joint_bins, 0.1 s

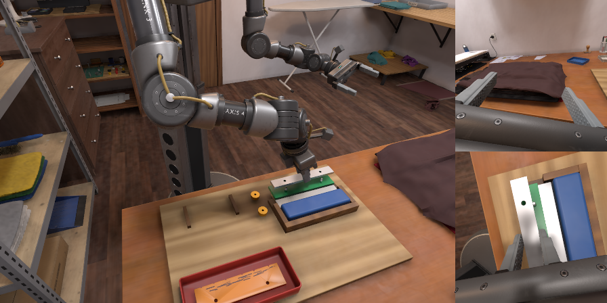R joints 28 26 -55 83 -48 -42 51, 478 -135 833, 24 28 -93, 77 -64 1, 27. L joints 1 -6 45 83 -65 -4 148, 529 296 968, 93 -36 -7, -36 -86 -37, 110. Torso joints 945. Base. Camera 580 -706 1364, -42 65 -64, 84 54 0

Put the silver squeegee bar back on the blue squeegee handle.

128 129 128 127 131 129 125 37 128 128 128 128 128 128 128 255 128 128 128 128
